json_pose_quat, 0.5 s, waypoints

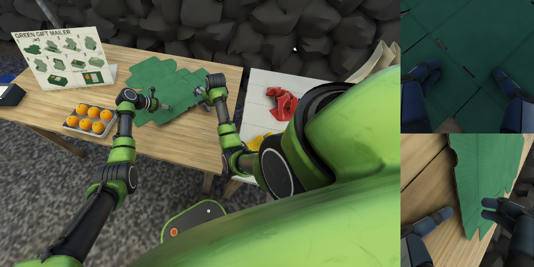R 645 -329 828, 71 14 -69, 68 13 72, 46, tips 0 -32 130, 12 31 130, -12 31 130. L 710 -115 823, 46 -32 -83, -61 -79 -3, 101, tips 0 59 146, 12 -58 146, -12 -59 146. Base. Head -29 60. Camera 89 -33 1545, 44 -24 -87, -48 -88 0
{"right": {"position": [0.645, -0.329, 0.828], "rotation": [0.247, 0.585, 0.710, 0.303], "gripper": 0.046, "thumb": [0.000, -0.032, 0.130], "index": [0.012, 0.031, 0.130], "middle": [-0.012, 0.031, 0.130]}, "left": {"position": [0.710, -0.115, 0.823], "rotation": [0.080, 0.903, -0.314, 0.282], "gripper": 0.101, "thumb": [0.000, 0.059, 0.146], "index": [0.012, -0.058, 0.146], "middle": [-0.012, -0.059, 0.146]}, "base": [0.000, 0.000, 0.000], "head": [-0.500, 1.052]}

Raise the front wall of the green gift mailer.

{"right": {"position": [0.673, -0.323, 0.822], "rotation": [0.246, 0.586, 0.710, 0.302], "gripper": 0.045, "index": [0.012, 0.030, 0.130], "middle": [-0.012, 0.030, 0.130]}, "left": {"position": [0.708, -0.115, 0.812], "rotation": [0.090, 0.905, -0.312, 0.274], "gripper": 0.086, "thumb": [0.000, 0.058, 0.145], "middle": [-0.012, -0.052, 0.148]}}
